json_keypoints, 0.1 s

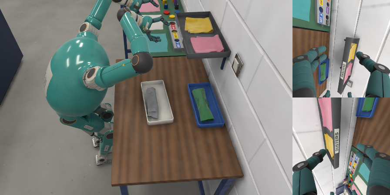R 470 -115 370, 86 -1 -52, -51 1 -86, 77, tips 0 -48 145, 12 46 147, -12 46 147. L 476 97 373, 86 -7 -51, 51 -3 86, 76, tips 0 47 145, 12 -46 147, -12 -46 147. Base. Camera 89 -1152 1045, 18 65 -74, 96 -27 -1
{"right": {"points": [366.9, -114.1, 431.8, 494.7, -115.8, 411.5, 444.8, -114.8, 328.5], "thumb": [0.0, -47.5, 145.4], "index": [11.5, 46.4, 146.5], "middle": [-11.5, 46.4, 146.7]}, "left": {"points": [373.3, 104.4, 434.2, 500.7, 95.2, 413.9, 451.4, 97.8, 331.4], "thumb": [0.0, 47.2, 145.5], "index": [11.5, -46.0, 147.1], "middle": [-11.5, -46.1, 146.8]}, "base": [0.0, 0.0, 0.000]}

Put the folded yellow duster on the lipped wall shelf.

{"right": {"points": [364.0, -120.7, 427.2, 494.4, -122.9, 409.8, 437.5, -121.9, 318.0], "thumb": [0.0, -52.7, 145.4], "index": [11.5, 51.7, 146.5], "middle": [-11.5, 51.6, 146.7]}, "left": {"points": [370.9, 109.8, 430.3, 501.3, 102.2, 413.4, 444.3, 105.1, 321.0], "thumb": [0.0, 53.4, 145.4], "index": [11.5, -51.8, 147.0], "middle": [-11.5, -51.9, 146.7]}}
